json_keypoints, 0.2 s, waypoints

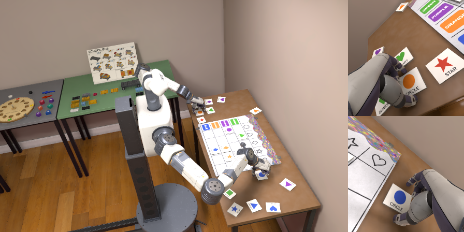R 581 -280 27, 0 0 -100, 100 -2 0, 51, tips 15 1 125, 15 92 126, 6 43 74, -9 40 66, -21 39 59. L 371 395 14, 0 0 -100, -100 -1 0, 38, tips 15 -9 125, 15 -81 125, 6 -44 73, -10 -40 65, -21 -39 59. Base. Camera 47 -1416 1474, 6 78 -63, 98 -16 -11
{"right": {"points": [580.5, -280.2, 146.5, 545.2, -279.7, 26.4, 616.4, -280.8, 26.6], "thumb": [14.7, 1.5, 124.5], "index": [15.0, 91.9, 125.6], "middle": [6.1, 43.4, 73.9], "ring": [-9.5, 40.2, 66.0], "little": [-21.3, 39.0, 59.4]}, "left": {"points": [370.4, 394.9, 134.2, 341.5, 394.9, 14.2, 399.7, 395.2, 14.3], "thumb": [14.9, -9.4, 124.5], "index": [14.6, -81.4, 125.1], "middle": [6.3, -43.6, 73.4], "ring": [-10.0, -40.1, 65.2], "little": [-21.0, -39.0, 58.8]}, "base": [0.0, 0.0, 0.000]}

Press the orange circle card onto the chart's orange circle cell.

{"right": {"points": [581.0, -279.8, 146.6, 545.5, -279.3, 26.5, 616.8, -280.4, 26.6], "thumb": [14.7, 1.3, 124.5], "index": [15.0, 92.1, 125.6], "middle": [6.1, 43.4, 74.0], "ring": [-9.5, 40.3, 66.0], "little": [-21.1, 39.0, 58.9]}, "left": {"points": [369.6, 395.0, 134.2, 342.2, 394.9, 14.3, 396.8, 395.2, 14.2], "thumb": [15.1, -12.4, 124.7], "index": [15.5, -78.9, 125.2], "middle": [6.3, -43.6, 71.2], "ring": [-10.0, -41.1, 63.2], "little": [-20.5, -39.0, 57.7]}, "base": [0.1, 0.0, 0.000]}
